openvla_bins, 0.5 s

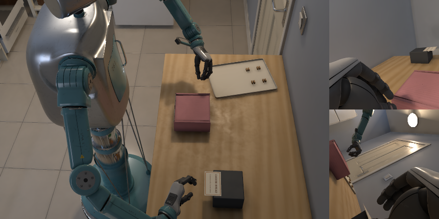R 93 284 1340, 64 0 77, 10 -99 -9, 26, tips 15 26 124, 21 67 125, 4 67 125. L 165 -148 1694, -12 97 20, -70 -23 68, 6, tips 15 -36 125, 21 -57 125, 4 -57 126. Base. Camera 1309, -5 -65 -76

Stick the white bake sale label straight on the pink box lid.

128 128 128 128 128 128 70 128 128 128 128 128 128 128 128 128 128 128 128 128 128 128 16 128 128 128 128 128 128 128 128 128 121 58 152
